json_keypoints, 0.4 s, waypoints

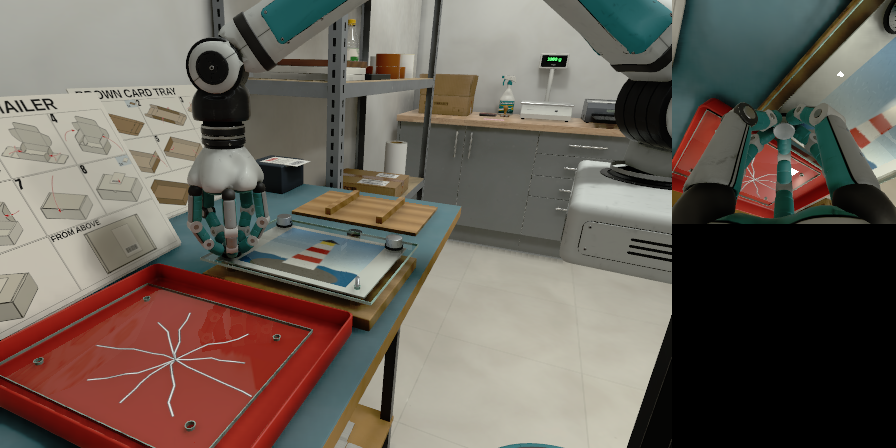R 600 337 61, 0 0 -100, -99 14 0, 20, tips 0 -18 145, 18 -6 145, 11 14 146, -10 15 146, -18 -5 146. Base. Camera 168 779 315, 46 -82 -34, -87 -50 3
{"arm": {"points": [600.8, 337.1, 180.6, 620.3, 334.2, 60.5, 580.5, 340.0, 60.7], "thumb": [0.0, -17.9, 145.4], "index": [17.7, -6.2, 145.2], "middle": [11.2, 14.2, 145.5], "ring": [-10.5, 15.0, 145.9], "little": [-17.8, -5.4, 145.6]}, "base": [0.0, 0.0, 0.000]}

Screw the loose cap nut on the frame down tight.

{"arm": {"points": [601.0, 336.8, 181.3, 607.4, 326.6, 61.3, 593.6, 347.5, 61.4], "thumb": [0.0, -9.9, 141.4], "index": [7.2, -2.2, 139.2], "middle": [3.2, 5.2, 138.9], "ring": [-3.4, 4.5, 138.9], "little": [-5.2, -2.4, 138.6]}}
